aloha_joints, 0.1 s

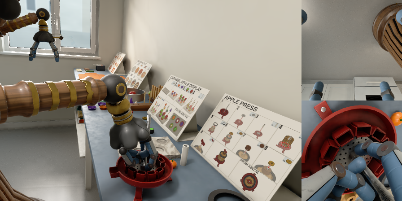R joints 97 64 -106 119 50 -69 70, 569 -490 76, 38 1 -93, 68 -68 27, 0, tips 0 35 121, 25 -4 179, -5 25 179, 18 0 148. L joints -49 -66 103 138 83 -115 138, 216 601 287, 0 0 -100, 71 -71 0, 195, tips 0 110 179, 110 0 179, 0 -110 179, -110 0 179. Torso joints 450. Base. Camera 341 -1059 479, 38 88 -28, 93 -36 9
[-0.850, -1.158, 1.790, 2.417, 1.441, -2.013, 2.405, 1.00, 0.000, 0.110, 0.179, 0.110, 0.000, 0.179, 0.000, -0.110, 0.179, -0.110, 0.000, 0.179, 1.684, 1.121, -1.849, 2.070, 0.878, -1.210, 1.228, 0.00, 0.000, 0.035, 0.121, 0.025, -0.004, 0.179, -0.005, 0.025, 0.179, 0.018, 0.000, 0.148, 0.450, 0.000, 0.000, 0.000]

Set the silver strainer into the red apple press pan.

[-0.851, -1.158, 1.790, 2.417, 1.441, -2.013, 2.405, 1.00, 0.000, 0.110, 0.179, 0.110, 0.000, 0.179, 0.000, -0.110, 0.179, -0.110, 0.000, 0.179, 1.681, 1.122, -1.845, 2.064, 0.891, -1.212, 1.224, 0.00, 0.000, 0.034, 0.120, 0.028, 0.003, 0.179, 0.002, 0.028, 0.179, 0.019, 0.000, 0.147, 0.450, 0.000, 0.000, 0.000]
